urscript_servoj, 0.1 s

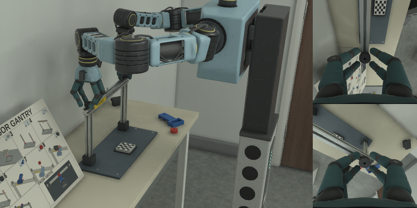R joints 71 18 -73 98 73 -103 133, 431 -14 248, 0 0 -100, 53 -85 0, 21, tips 19 -19 131, 19 18 131, -19 19 131, -19 -19 131. L joints 100 68 -105 114 -89 83 -135, 431 288 249, -1 0 -100, -100 0 1, 21, tips 19 18 131, 19 -19 131, -19 -19 131, -19 19 131. Torso joints 753. Base. Camera -283 1666 924, 30 -87 -40, -94 -34 4
servoj([1.2315, 0.3186, -1.2709, 1.7165, 1.2681, -1.7964, 2.3226]) # right
rq_move(207) # right
set_thumb([0.019, -0.019, 0.131]) # right
set_index([0.019, 0.018, 0.131]) # right
set_middle([-0.019, 0.019, 0.131]) # right
set_ring([-0.019, -0.019, 0.131]) # right
servoj([1.7477, 1.1920, -1.8372, 1.9912, -1.5520, 1.4555, -2.3540]) # left
rq_move(207) # left
set_thumb([0.019, 0.018, 0.131]) # left
set_index([0.019, -0.019, 0.131]) # left
set_middle([-0.019, -0.019, 0.131]) # left
set_ring([-0.019, 0.019, 0.131]) # left
set_torso([0.753])
set_base([0.000, 0.000, 0.0000])

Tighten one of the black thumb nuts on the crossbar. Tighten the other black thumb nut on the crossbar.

servoj([1.2745, 0.3292, -1.3203, 1.7141, 1.3062, -1.7560, 1.6609]) # right
set_index([0.019, 0.019, 0.131]) # right
servoj([1.7478, 1.1954, -1.8381, 1.9980, -1.5574, 1.4551, -1.6694]) # left
rq_move(206) # left
set_base([0.000, 0.000, -0.0001])
